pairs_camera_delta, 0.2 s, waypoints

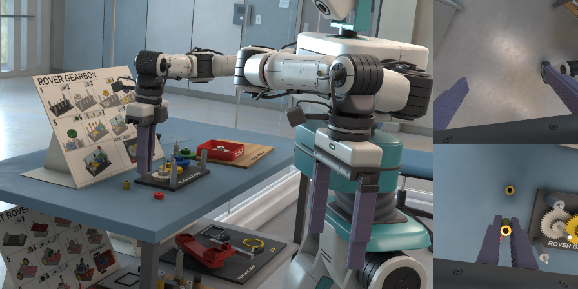R -180 57 1565, -8 97 23, 41 -18 89, 15. L 182 150 973, -8 97 23, -26 -25 93, 128. Base. Camera 1351, 8 -97 -23

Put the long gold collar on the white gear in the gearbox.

R: position x=+11 y=-45 z=+6 rotation rx=+0.2 ry=+0.2 rz=-0.5 grip=-15 | L: position x=+0 y=+0 z=+0
